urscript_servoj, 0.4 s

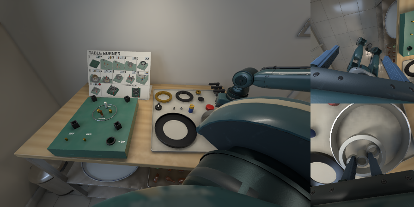R joints 66 129 -86 123 95 -69 56, 167 -533 935, 1 0 -100, -89 -47 -1, 29. L joints 155 57 -116 116 -47 104 -104, 309 251 1211, 0 0 -100, 34 -94 0, 110. Torso joints 397. Base. Head -41 40. Camera 93 -56 1335, 58 -50 -64, -65 -76 0
servoj([1.1479, 2.2474, -1.4968, 2.1453, 1.6588, -1.2029, 0.9783]) # right
rq_move(187) # right
servoj([2.7109, 1.0005, -2.0288, 2.0226, -0.8289, 1.8108, -1.8225]) # left
rq_move(0) # left
set_torso([0.397])
set_base([0.000, 0.000, 0.0000])
set_head([-0.7134, 0.6970])

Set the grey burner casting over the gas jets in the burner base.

servoj([1.1232, 1.9772, -1.2593, 2.2433, 1.6406, -1.3741, 1.3750]) # right
rq_move(255) # right
servoj([2.7109, 1.0027, -2.0292, 2.0239, -0.8296, 1.8106, -1.8227]) # left
set_base([0.000, 0.000, -0.0001])
